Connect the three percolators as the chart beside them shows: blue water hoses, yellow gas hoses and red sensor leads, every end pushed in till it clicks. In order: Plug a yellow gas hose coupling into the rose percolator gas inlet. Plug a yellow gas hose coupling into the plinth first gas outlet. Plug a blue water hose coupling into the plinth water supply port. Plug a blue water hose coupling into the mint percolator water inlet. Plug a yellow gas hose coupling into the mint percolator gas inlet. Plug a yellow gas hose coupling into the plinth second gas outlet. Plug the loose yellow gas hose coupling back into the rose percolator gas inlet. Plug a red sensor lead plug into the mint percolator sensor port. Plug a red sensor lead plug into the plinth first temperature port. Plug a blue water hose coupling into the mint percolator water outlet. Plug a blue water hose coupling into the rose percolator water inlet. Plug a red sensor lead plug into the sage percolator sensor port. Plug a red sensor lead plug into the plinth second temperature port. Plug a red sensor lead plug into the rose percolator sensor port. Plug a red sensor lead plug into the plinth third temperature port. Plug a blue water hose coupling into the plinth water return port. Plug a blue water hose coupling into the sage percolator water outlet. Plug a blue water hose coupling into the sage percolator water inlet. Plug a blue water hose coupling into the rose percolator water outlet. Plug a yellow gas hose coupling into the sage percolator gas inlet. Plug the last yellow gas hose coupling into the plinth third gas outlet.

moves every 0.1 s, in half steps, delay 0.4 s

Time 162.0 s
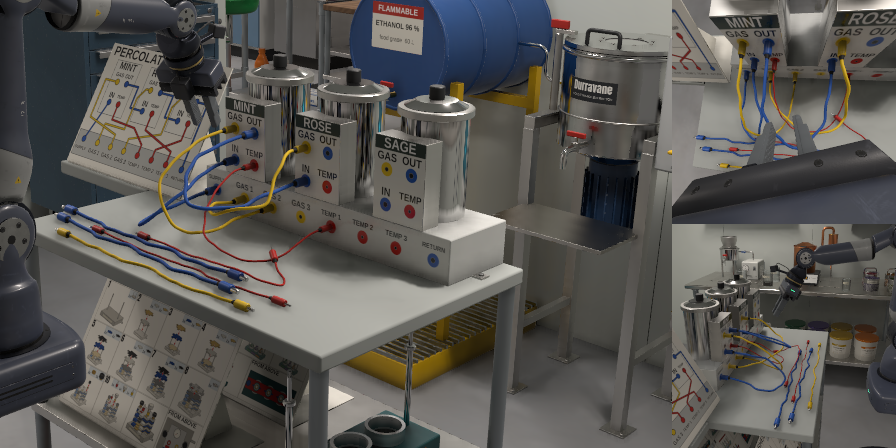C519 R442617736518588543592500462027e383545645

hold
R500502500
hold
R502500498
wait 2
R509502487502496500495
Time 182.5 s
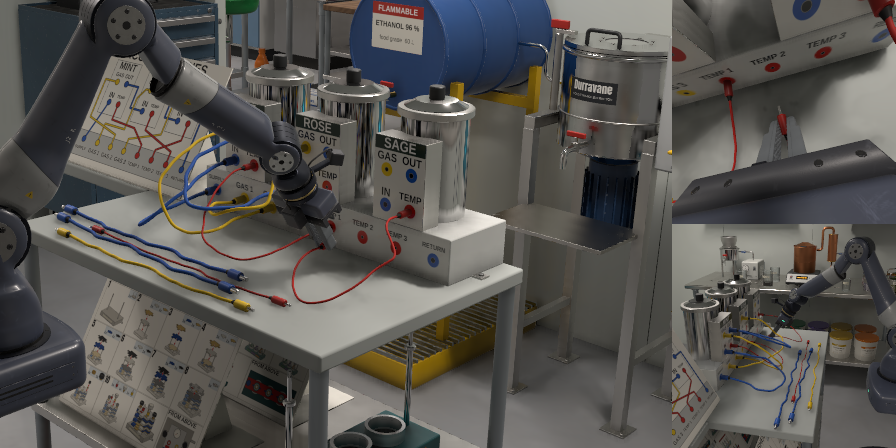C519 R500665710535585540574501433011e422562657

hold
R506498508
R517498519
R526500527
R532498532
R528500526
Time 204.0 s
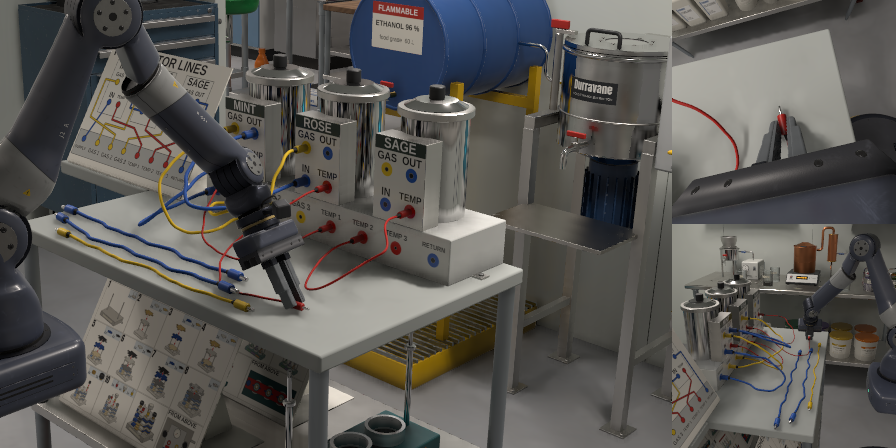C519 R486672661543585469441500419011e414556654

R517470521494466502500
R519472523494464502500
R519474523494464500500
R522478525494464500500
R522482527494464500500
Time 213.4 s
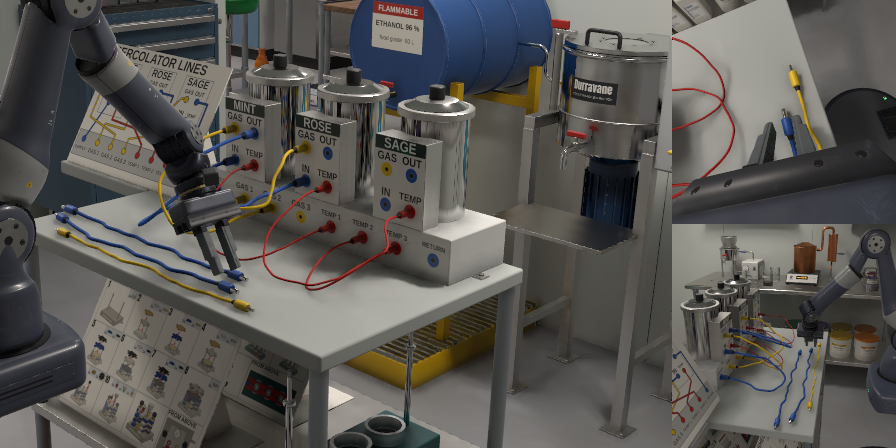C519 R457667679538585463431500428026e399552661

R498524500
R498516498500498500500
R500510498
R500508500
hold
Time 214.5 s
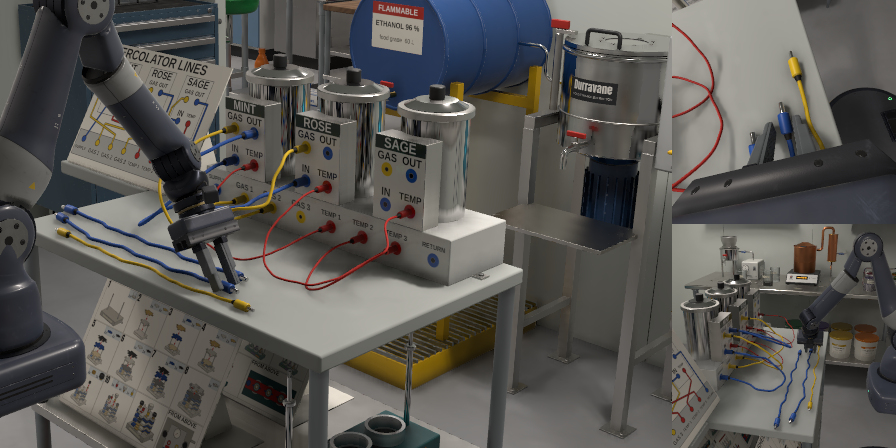C519 R457674680539585464433500426026e403555665

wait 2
R500492500
R502482502
R514468501
R532458498
R560458496
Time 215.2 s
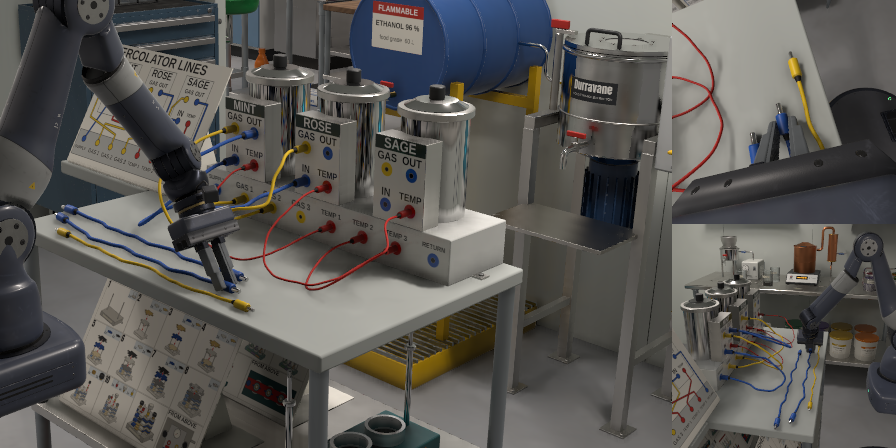C519 R457674680539585464433500426015e402555665

R582460495
R598460492
R600460492
R596460492502496498500
R592462494504488496500
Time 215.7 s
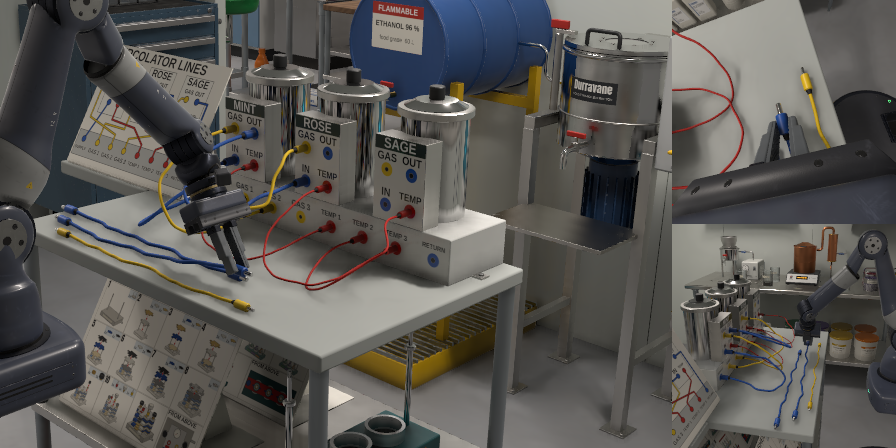C519 R467665680539585465433500426015e404553661

R586466497506480494500
R578468497508472494500
R572470500510466493500
R568472500510464493500
R564474500512464493500
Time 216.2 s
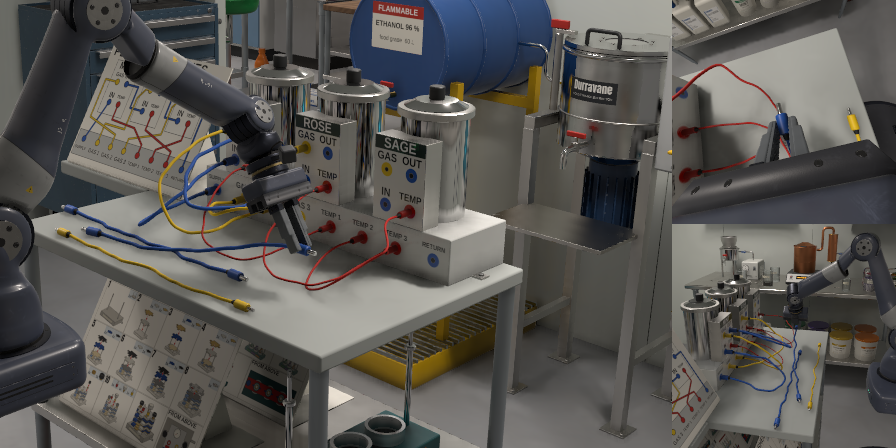C519 R493654679542585469437502422015e412556658

R558476501512464495500
R548480497512464497500
R536488496512464497500
R526492494514464497500
R518496495512464497500
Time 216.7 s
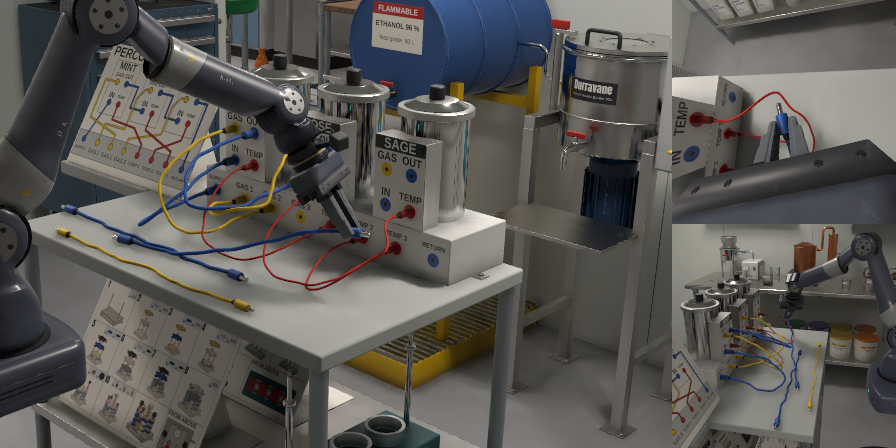C519 R512647679553585492466513407015e416556652

R516500493512464499500
R516502493512464501500
R516500493512462501500
R516500495512462501500
R516500495512464501500
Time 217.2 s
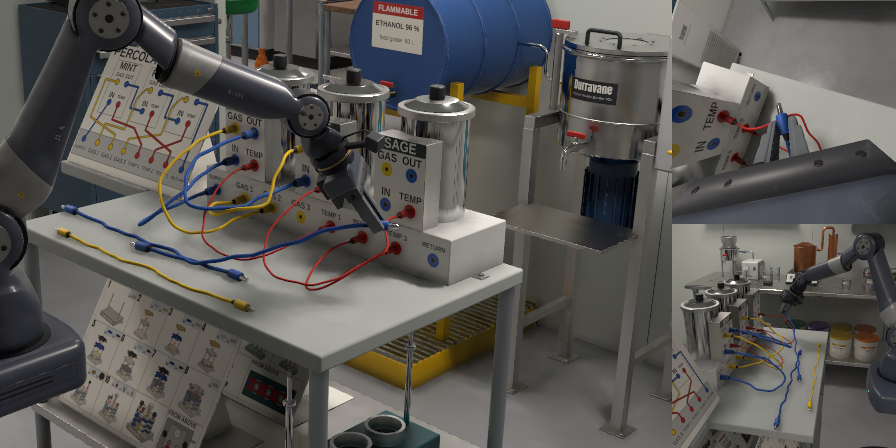C519 R521645678553583520498524403015e419557645

R516502495512464503500
R514502495512462503500
R514504493512462505500
R514506493512464505500
R516510495510466505500
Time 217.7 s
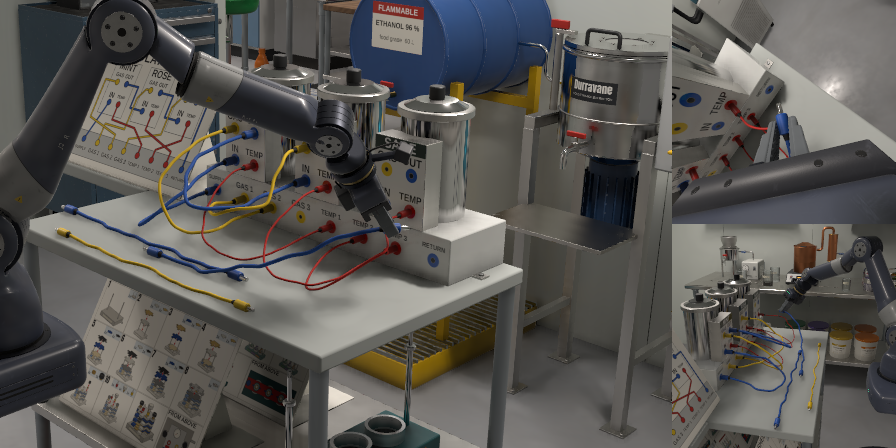C519 R526645677540580545530535411015e429562639

R514516495508468508500
R512528495506470508500
R508548500506478504500
R502566506504488502500
R499566522502494502500
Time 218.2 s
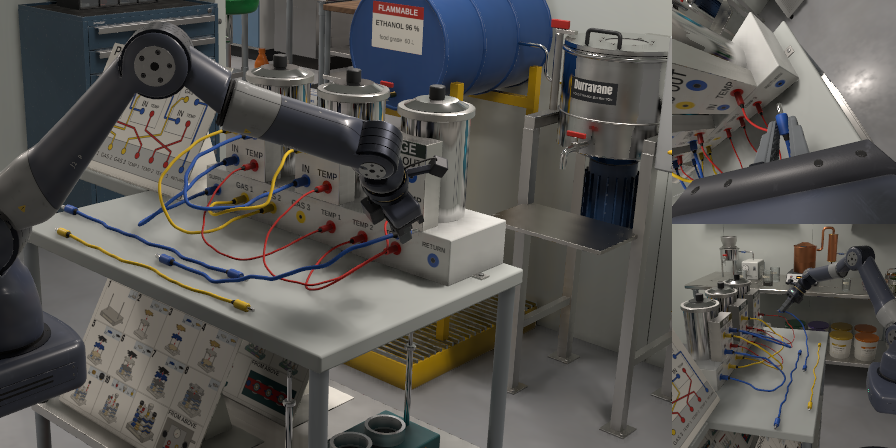C519 R530647676519576563554545429015e440572636

R498554536
R498534536
R498516530
R499502516
hold
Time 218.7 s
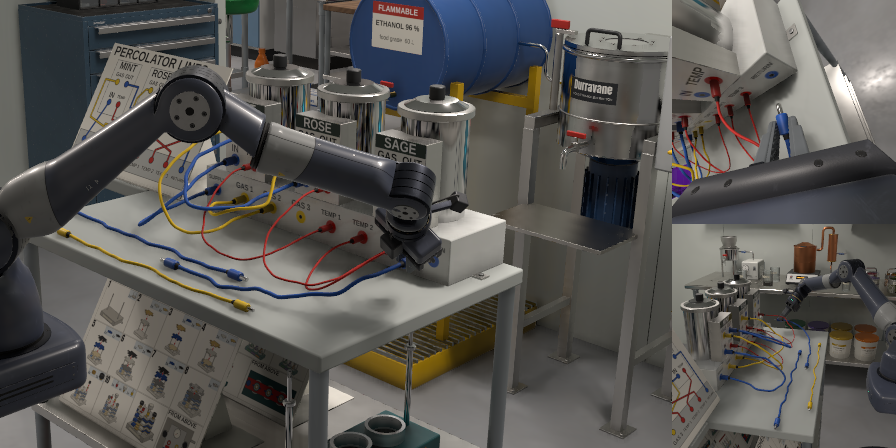C519 R532662679504573568563551442015e452588636

hold
hold
hold
hold
R496498500
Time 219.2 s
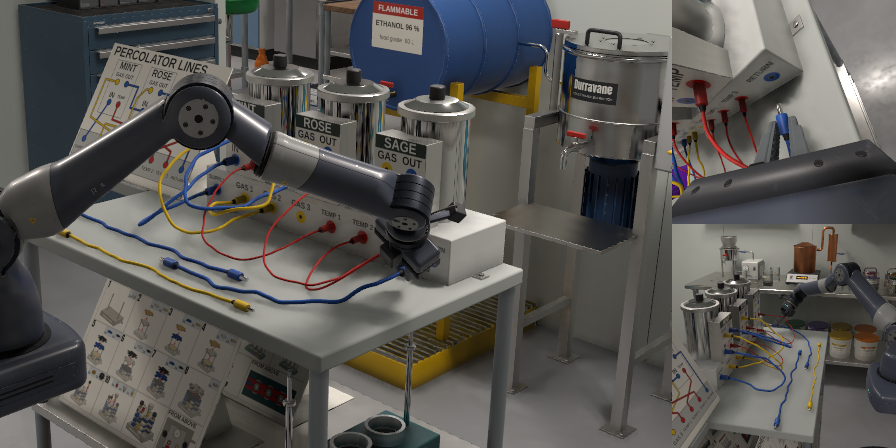C519 R532666684504573568563551442015e452589638

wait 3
R509498510
R519498519
R526500529
R530500530
R528500528
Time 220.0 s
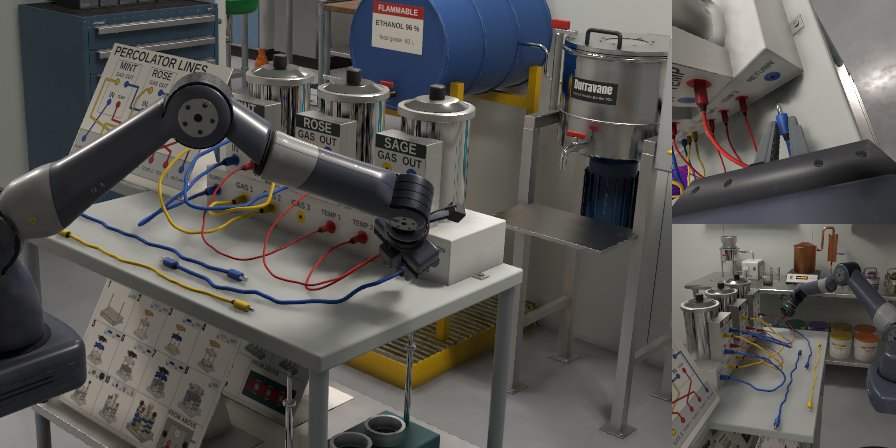C519 R532665684505573568563551442015e452589638

R519498523
R513496517
R515498513
R517500517
R517500517
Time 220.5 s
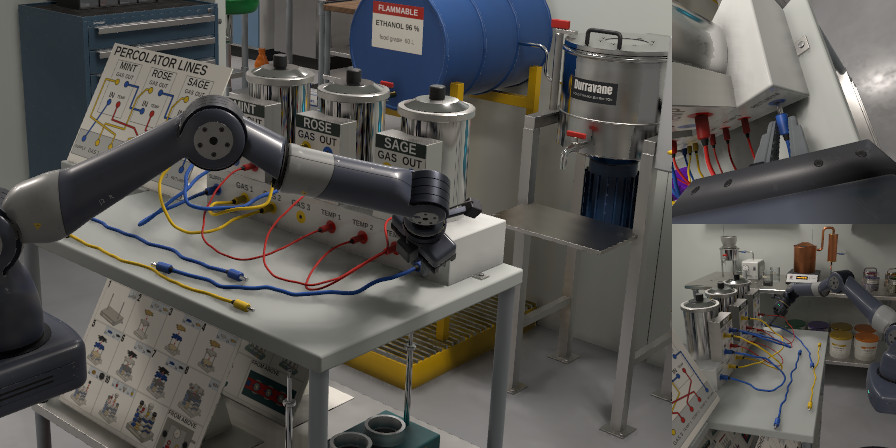C519 R540666692504573568563551442015e457599643

R517500519
R517500517
R513500511
R508500508
R506500506
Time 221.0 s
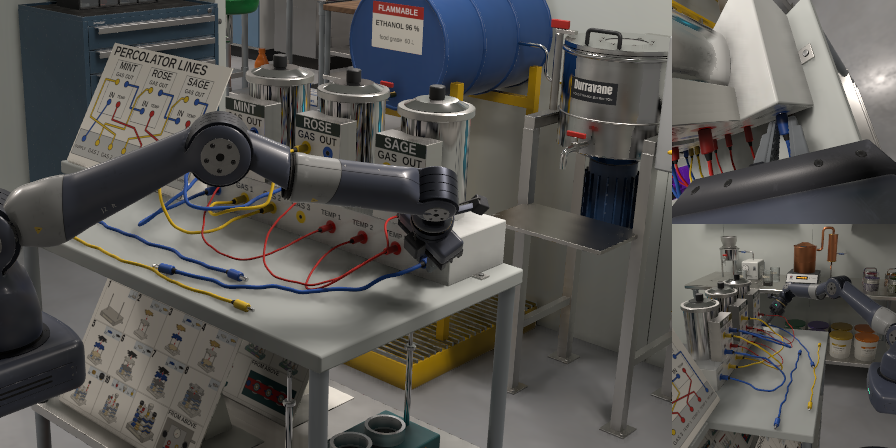C519 R542666695502574568563551442015e459605644

R502500502
hold
hold
R500498500500500500500
hold
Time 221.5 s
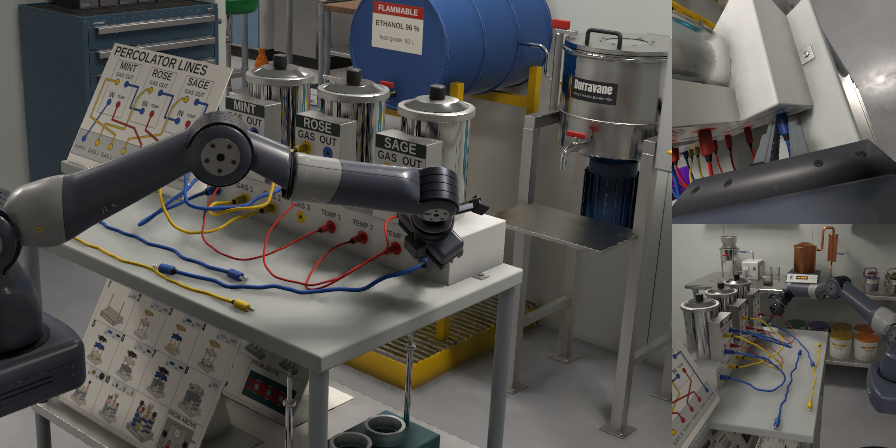C519 R542666695503573568564551442015e459604644

hold
hold
R498498500
hold
hold
hold
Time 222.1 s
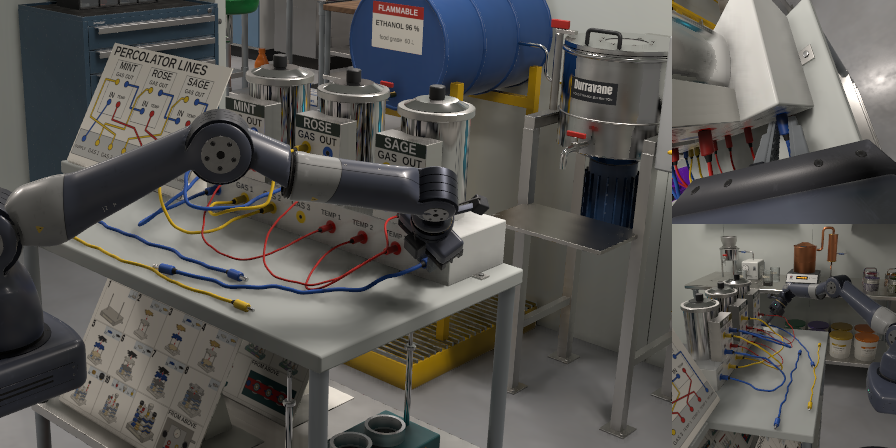C519 R542666695503573568563551442015e459604644

R498498498500500500510
hold
hold
R498498500
hold
R498494496
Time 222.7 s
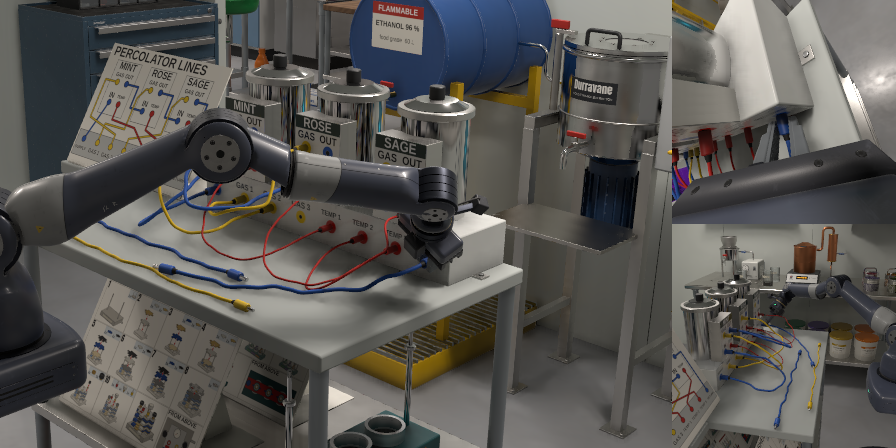C519 R542666695503573568563551442025e459603644

R497486488500502498500
R494472472
R491454456
R485444451500498498500
R479436455500492498500
R466438462498486496500
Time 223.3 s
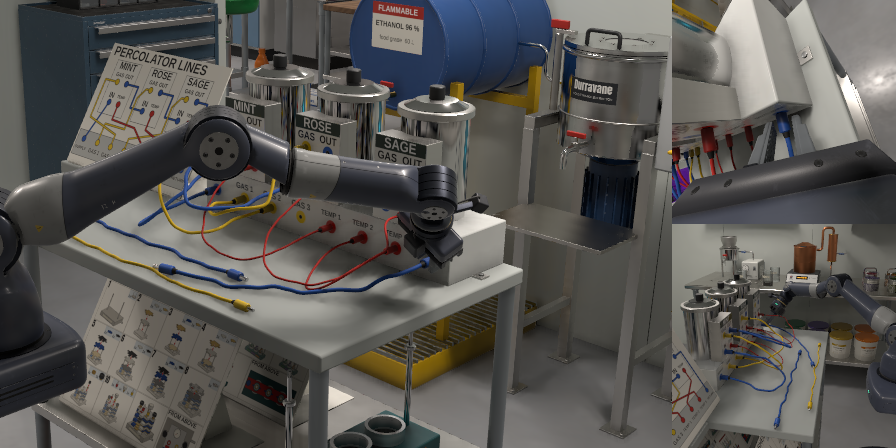C519 R542663692505573568563550441025e458600642

R448450473496476494500
R435462484494470494500
R427474490494466492500
R420480497495464490500
R418488501495464490500
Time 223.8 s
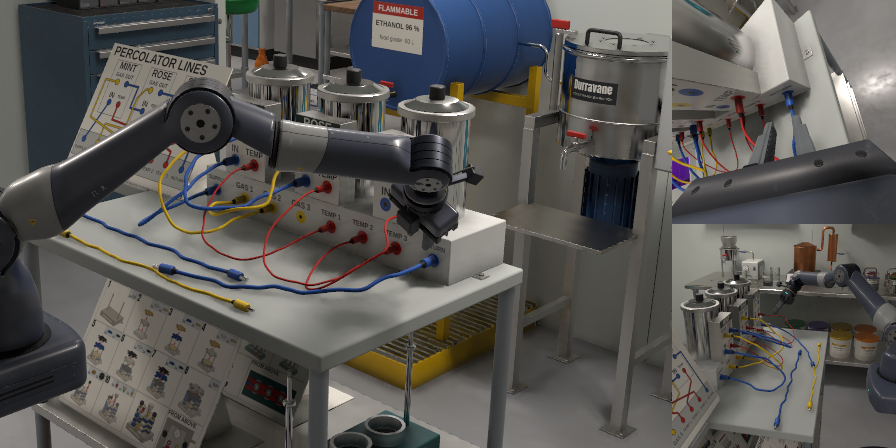C519 R534648681500574567571547448025e452587637

R418498505496462492500
R418508509496462492500
R421514511497464490500
R421514511499464490500
R421516513499464490500
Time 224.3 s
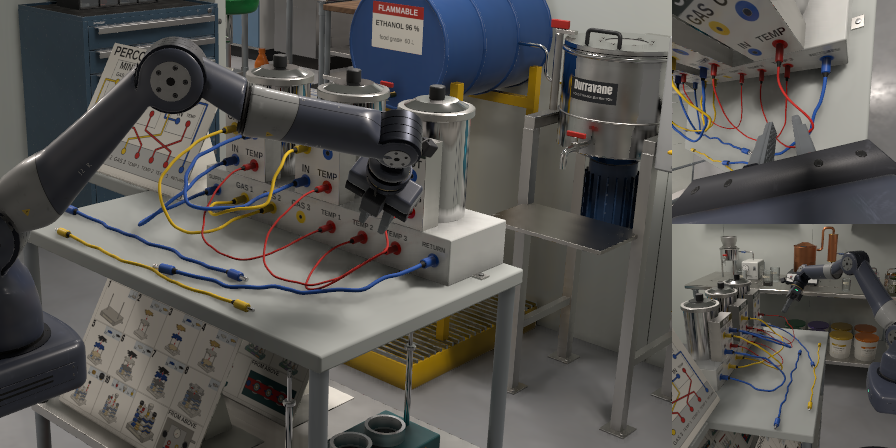C519 R513644680485578561588538473025e441574638

R421516515499464490500
R421516515499464490500
R421516515499464490500
R421516517501462490500
R423516517503464490500
